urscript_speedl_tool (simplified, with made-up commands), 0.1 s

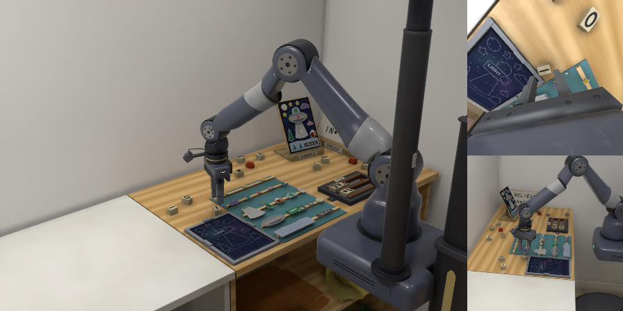R -61 786 1523, 0 100 -1, -35 1 94, 37. Base. Camera 844, -1 39 92, 100 1 0

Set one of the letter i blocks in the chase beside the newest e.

speedl(in_tool([0.013, -0.005, 0.060, 0.01, -0.01, 0.18]), a=5)
rq_move(169)
set_base([0.000, 0.000, 0.00])
